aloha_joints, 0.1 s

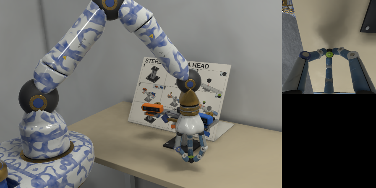R joints 39 36 -8 109 9 35 -25, 369 -319 50, 0 0 -100, 89 -46 0, 19, tips 0 -16 146, 16 9 146, -15 9 146. Torso joints 536. Base. Camera -533 -855 603, 74 60 -30, 61 -79 -7
[0.689, 0.637, -0.142, 1.899, 0.149, 0.617, -0.445, 0.13, 0.000, -0.016, 0.146, 0.016, 0.009, 0.146, -0.015, 0.009, 0.146, 0.536, 0.000, 0.000, 0.000]

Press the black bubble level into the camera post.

[0.658, 0.523, -0.166, 1.940, 0.132, 0.689, -0.405, 0.03, 0.000, -0.008, 0.143, 0.006, 0.004, 0.141, -0.005, 0.003, 0.141, 0.536, 0.000, 0.000, 0.000]
